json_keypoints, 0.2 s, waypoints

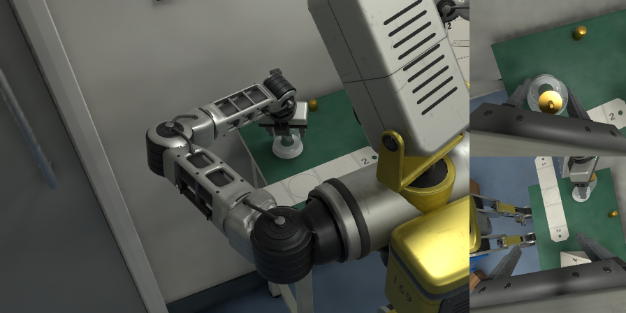R 342 -172 214, -1 42 -91, 100 0 0, 110. L 514 4 50, 33 -21 -92, -54 -84 0, 63. Base. Camera -425 404 1024, 68 -19 -71, -38 -92 -12
{"right": {"points": [342.8, -222.8, 322.2, 277.2, -171.9, 213.9, 407.2, -171.7, 213.2]}, "left": {"points": [474.3, 28.8, 160.9, 491.5, -31.6, 50.4, 536.2, 38.8, 50.4]}, "base": [0.0, 0.0, 0.000]}

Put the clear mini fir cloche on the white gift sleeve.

{"right": {"points": [342.7, -222.8, 322.2, 277.2, -171.9, 213.9, 407.2, -171.7, 213.3]}, "left": {"points": [472.1, 30.5, 188.9, 489.9, -28.2, 78.4, 532.9, 38.2, 78.4]}, "base": [-0.1, 0.0, 0.000]}
